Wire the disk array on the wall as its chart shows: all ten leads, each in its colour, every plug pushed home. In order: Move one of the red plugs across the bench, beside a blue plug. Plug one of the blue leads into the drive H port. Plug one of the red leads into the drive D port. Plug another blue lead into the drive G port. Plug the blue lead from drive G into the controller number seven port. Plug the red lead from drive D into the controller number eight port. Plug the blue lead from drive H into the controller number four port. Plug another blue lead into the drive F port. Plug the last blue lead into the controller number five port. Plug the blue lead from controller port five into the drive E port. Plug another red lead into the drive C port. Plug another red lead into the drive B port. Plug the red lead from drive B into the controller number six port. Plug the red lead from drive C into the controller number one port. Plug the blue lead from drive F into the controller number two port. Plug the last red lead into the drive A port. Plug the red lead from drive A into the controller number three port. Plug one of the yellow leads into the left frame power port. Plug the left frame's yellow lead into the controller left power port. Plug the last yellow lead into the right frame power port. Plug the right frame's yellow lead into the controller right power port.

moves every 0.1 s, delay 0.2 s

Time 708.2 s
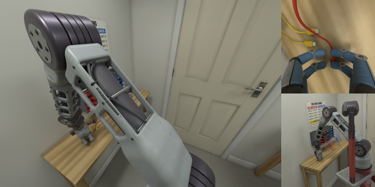C530 R416641357496597523562521424010t518487630i518513630m482513630r482487631e462501314

hold
R500500500
hold
hold
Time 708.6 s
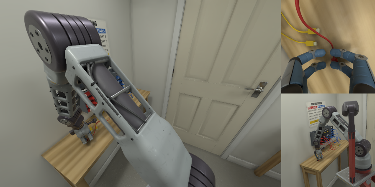C530 R415641357496597523562521424010t518487630i518513630m482513630r482487631e462501314

hold
Rt500502500i500498500m500498500r500503500
R500501499500500499500t500505500i500495500m500495500r500505500
R501502499499500498500r500505500
R501503498498501497500t500504500i500495500m500495500r500505500
R501502498498501497500t500504500i500495500m500495500r500505500
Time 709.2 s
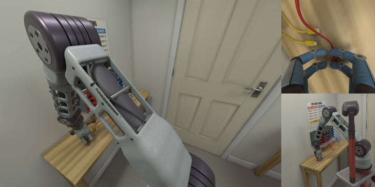C530 R415642357498597523562519424002t518491630i518509630m482509630r482491631e461502314

R501501498498500497500t500504500
R502501498497500497500t500501499i500498499m500498499r500503498
R502501498497500497500t500502498i500496497m500496497r500505497
R502501498497500497500i500495497
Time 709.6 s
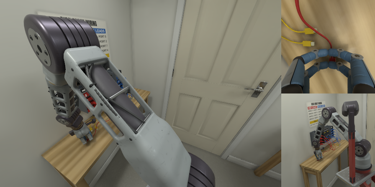C530 R416642356502598520562514423000t518494631i518507631m482506631r482494632e460503315

R502501498497500497500m500496498
R502501498496500497500
R502501498496501497500
R502502498496501497500
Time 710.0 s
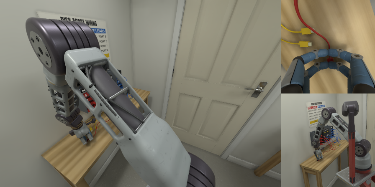C530 R417643355506599515563508422000t518493630i518506630m482506630r482494631e460504316

R501502499496502498500i500497498r500504498
R501502499496502499500
R501502500497502499500t500501499
R501502500m500497498r500503498
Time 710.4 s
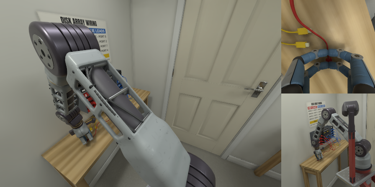C530 R418643354509599509561502421000t518493630i518506630m482506630r482494631e459505317

hold
Rm500498499
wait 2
R501502500500502500500r500502499
R501503500499503501500
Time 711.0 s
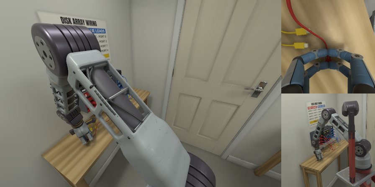C530 R418643354509599508560500420000t518493630i518506630m482506630r482494630e459505318

R501503500499504501500
R501504499m500499499
R501503499500502500500
Ri500498499m500499500r500502500
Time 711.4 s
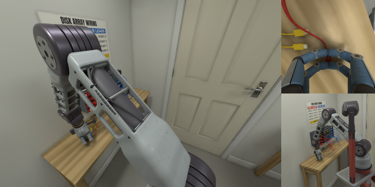C530 R418644354508599506557500418000t518493630i518506630m482506629r482494629e460506318

R501503500
Rt500501499
R500500500500500500500m500499500r500501500
hold
hold
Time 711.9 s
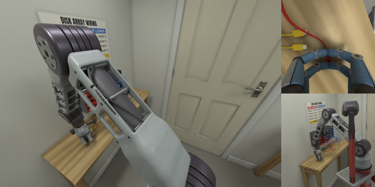C530 R418644354508600505556500417000t518493630i518506630m482507629r482494629e460505318

hold
R500500500
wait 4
Rt500500499i500499499m500500499r500501500
Rt500496500i500504500m500505501r500495501
Rt500493500i500509500m500509501r500490501
Rt500493500i500509500m500509501r500490501
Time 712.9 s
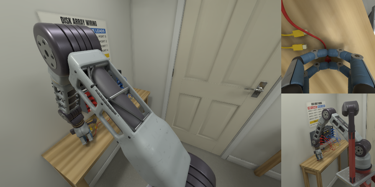C530 R418643354508600506556500417000t518491630i518506630m482508629r482493629e460505318

Rt500496500m500507501r500492501
Rr500496501
R500502500t500500501m500502502r500500501
R500504500500500501500r500501500
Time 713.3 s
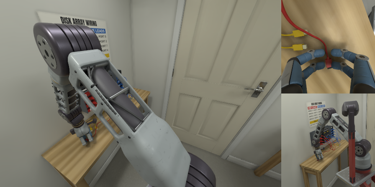C530 R418643354508600506556500417014t518485630i518515630m482516630r482483630e460505318

R500505500499500502500m500500502r500502500
hold
R501504500499500501500m500501504
Ri500499501r500501500
